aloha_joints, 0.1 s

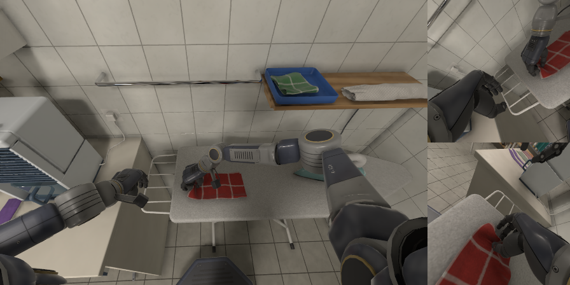R joints 13 68 -112 65 110 -36 -56, 443 58 894, 0 -3 -100, -6 100 -3, 22, tips 15 33 124, 21 85 125, 4 56 125, -12 49 122, -27 54 109. L joints 85 75 -118 133 27 -57 58, 369 223 1041, 3 0 -100, -99 13 -3, 24, tips 15 -27 124, 21 -67 125, 4 -67 126, -13 -67 121, -28 -69 109. Torso joints 730. Base. Camera 110 -3 1587, 64 -4 -77, -7 -100 0
[1.489, 1.305, -2.056, 2.317, 0.469, -0.989, 1.017, 0.26, 0.015, -0.027, 0.124, 0.021, -0.067, 0.125, 0.004, -0.067, 0.126, -0.013, -0.067, 0.121, -0.028, -0.069, 0.109, 0.225, 1.181, -1.958, 1.141, 1.926, -0.622, -0.982, 0.23, 0.015, 0.033, 0.124, 0.021, 0.085, 0.125, 0.004, 0.056, 0.125, -0.012, 0.049, 0.122, -0.027, 0.054, 0.109, 0.730, 0.000, 0.000, 0.000]

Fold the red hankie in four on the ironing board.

[1.488, 1.305, -2.055, 2.317, 0.470, -0.990, 1.017, 0.26, 0.015, -0.027, 0.124, 0.021, -0.067, 0.125, 0.004, -0.067, 0.126, -0.013, -0.067, 0.121, -0.028, -0.069, 0.109, 0.231, 1.183, -1.970, 1.149, 1.913, -0.614, -0.974, 0.16, 0.015, 0.037, 0.124, 0.021, 0.083, 0.125, 0.004, 0.051, 0.125, -0.012, 0.047, 0.122, -0.027, 0.049, 0.109, 0.730, 0.000, 0.000, 0.000]
